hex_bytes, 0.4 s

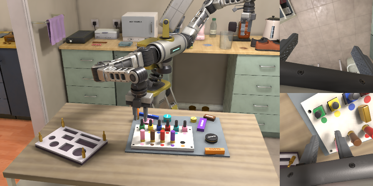R -11 627 1106, 2 100 6, 95 0 -32, 34. L 659 412 1799, 0 100 0, 61 0 79, 110. Base. Camera 738, -1 42 91, 100 2 0

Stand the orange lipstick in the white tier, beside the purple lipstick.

C1961182D7C49E8969B02800800800800800800000800800800
